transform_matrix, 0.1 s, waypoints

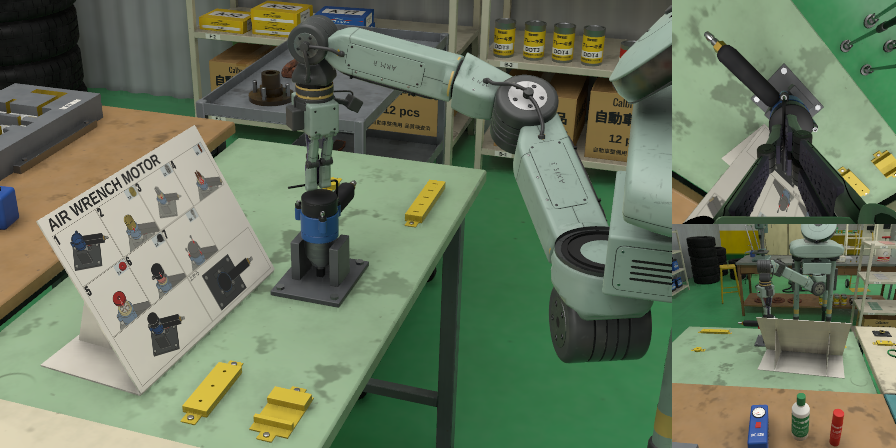R 723 -328 198, 0 0 -100, -66 75 0, 3. Base. Camera 225 1184 905, 26 -85 -45, -96 -29 -1
matrix: -0.752 -0.659 0.005 0.723 -0.659 0.752 0.004 -0.328 -0.006 0.000 -1.000 0.198; gripper: 0.003
base: 0.000 0.000 0.000

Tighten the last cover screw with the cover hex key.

matrix: -0.397 -0.918 0.001 0.708 -0.918 0.397 0.002 -0.317 -0.002 0.000 -1.000 0.202; gripper: 0.000
